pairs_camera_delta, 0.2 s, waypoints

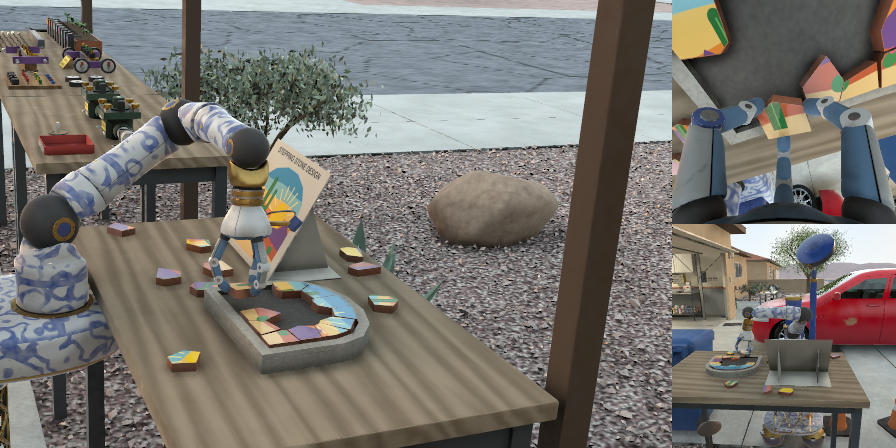R -167 112 1737, -4 99 14, -34 12 -93, 49, tips 0 -33 146, 27 16 146, -28 16 146. Base. Camera 709, 6 -95 -30

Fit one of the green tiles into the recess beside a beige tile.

position x=+1 y=+1 z=-1 rotation rx=-0.1 ry=-0.3 rz=-0.6 grip=-15 thumb thumb_x=+0 thumb_y=+18 thumb_z=-7 index index_x=-19 index_y=-12 index_z=-8 middle middle_x=+22 middle_y=-15 middle_z=-10 | base forward=+0 left=+0 turn_left=+0.0
